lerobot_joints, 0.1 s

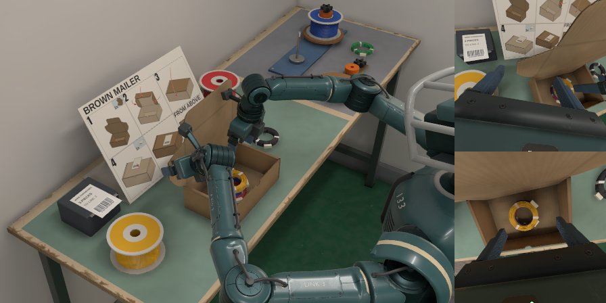R joints 101 9 -85 61 89 -93 50, 586 -30 146, 19 2 -98, 4 -100 -2, 95. L joints 98 46 -81 94 75 -59 28, 625 164 210, 70 -33 -64, -43 -91 0, 95. Torso joints 254. Base. Camera -46 990 1121, 43 -65 -63, -83 -56 1
{"right_j1.pos": 101.2, "right_j2.pos": 8.8, "right_j3.pos": -85.2, "right_j4.pos": 60.5, "right_j5.pos": 88.7, "right_j6.pos": -93.3, "right_j7.pos": 49.7, "right_grip.pos": 86, "left_j1.pos": 98.0, "left_j2.pos": 46.2, "left_j3.pos": -80.7, "left_j4.pos": 94.4, "left_j5.pos": 75.0, "left_j6.pos": -58.7, "left_j7.pos": 27.8, "left_grip.pos": 87, "t1.pos": 253.8, "forward.pos": 0.0, "left.pos": 0.0, "turn_left.pos": 0.0}

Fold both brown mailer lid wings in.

{"right_j1.pos": 102.4, "right_j2.pos": 18.5, "right_j3.pos": -83.4, "right_j4.pos": 72.1, "right_j5.pos": 85.5, "right_j6.pos": -89.7, "right_j7.pos": 47.7, "right_grip.pos": 86, "left_j1.pos": 98.0, "left_j2.pos": 46.1, "left_j3.pos": -80.7, "left_j4.pos": 94.4, "left_j5.pos": 74.9, "left_j6.pos": -58.8, "left_j7.pos": 27.9, "left_grip.pos": 87, "t1.pos": 253.7, "forward.pos": 0.0, "left.pos": 0.0, "turn_left.pos": 0.0}
